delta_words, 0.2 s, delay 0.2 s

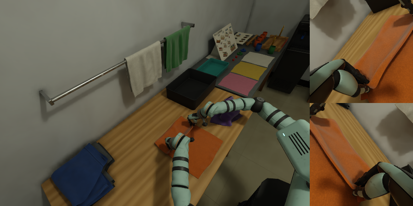R 176 824 652, 3 100 -1, -84 3 53, 1, tips 12 29 106, 18 43 106, 2 42 106. L 23 821 486, 2 100 -3, 61 -3 -79, 0, tips 12 -31 105, 19 -41 105, 5 -41 105. Base. Camera 1644, -6 68 73, 100 9 0

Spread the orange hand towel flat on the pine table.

R right 1 near 1 open 52t501475499i500530499m502531499 L right 2 near 1 open 52t501526498i499465500m498472500
